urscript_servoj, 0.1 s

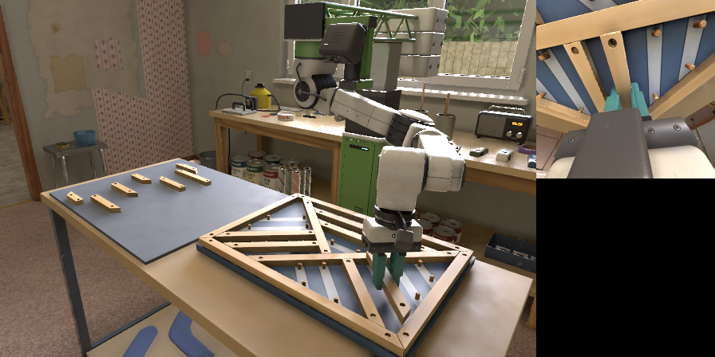R joints -82 79 80 59 -75 -89 159, 737 473 43, 4 3 -100, -71 70 -1, 21. Torso joints 350. Base. Camera 1324 698 468, -69 -63 -35, -67 74 0
servoj([-1.4331, 1.3738, 1.4048, 1.0319, -1.3044, -1.5619, 2.7727])
rq_move(198)
set_torso([0.350])
set_base([0.000, 0.000, 0.0000])

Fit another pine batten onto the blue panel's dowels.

servoj([-1.4278, 1.3691, 1.4052, 1.0214, -1.3008, -1.5563, 2.7773])
rq_move(255)
set_base([0.000, 0.000, 0.0001])
